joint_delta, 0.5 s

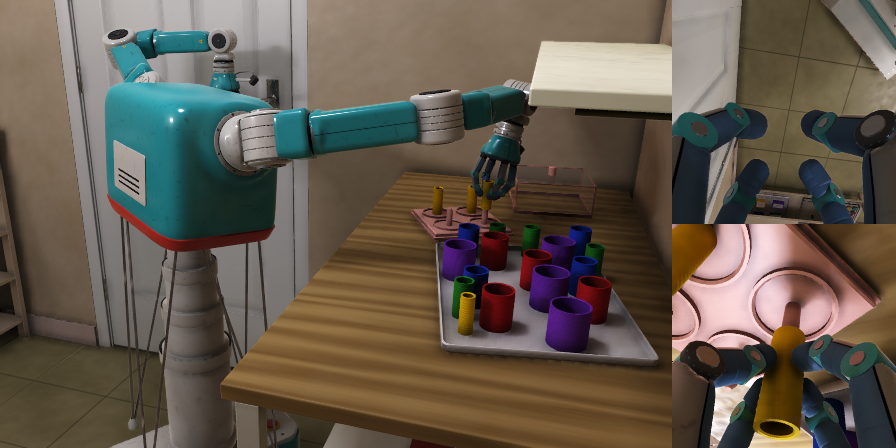R joints 90 63 -79 58 -73 107 -44, 524 -417 86, -30 4 -95, -50 -86 12, 17, tips 0 -15 122, 15 0 122, 0 15 122, -16 0 122. L joints 141 108 -118 131 -65 93 -45, 302 385 161, -1 0 -100, 0 -100 0, 31, tips 0 23 123, 22 0 123, 0 -22 123, -22 0 123. Torso joints 332. Base. Camera -526 -1282 474, 56 76 -33, 81 -59 1

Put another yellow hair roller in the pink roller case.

R466491497505492463498485t500507496i489499495m501491496r512499494 L500500500500500500500501t500500500i501500500m500499500r499500500
